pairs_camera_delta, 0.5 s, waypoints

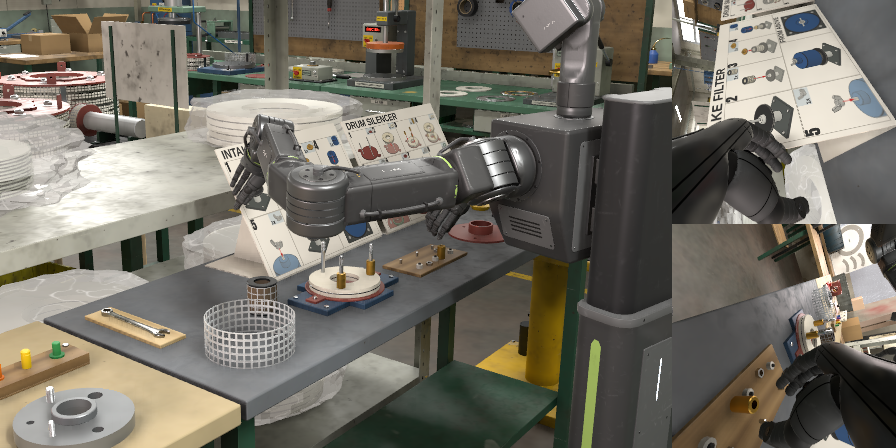R 238 16 1891, -38 80 47, -52 24 -82, 36, tips 12 15 105, 17 63 106, 3 64 105, -11 64 103, -23 65 91. L -188 -45 1699, -55 77 32, -16 27 -95, 36, tips 13 -15 104, 18 -64 106, 3 -64 105, -10 -64 102, -23 -66 92. Base. Camera 614, 1 -96 -28

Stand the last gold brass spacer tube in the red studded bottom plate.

R: position x=-1 y=+40 z=+12 thumb thumb_x=+0 thumb_y=+0 thumb_z=+0 index index_x=+0 index_y=+0 index_z=+0 middle middle_x=+0 middle_y=+0 middle_z=+0 ring ring_x=+0 ring_y=+0 ring_z=+0 little little_x=+0 little_y=+0 little_z=+0 | L: position x=+0 y=+0 z=+0 index index_x=+0 index_y=+1 index_z=+0 ring ring_x=+0 ring_y=+0 ring_z=+0 little little_x=+0 little_y=+0 little_z=+0 | base forward=+0 left=+0 turn_left=+0.0
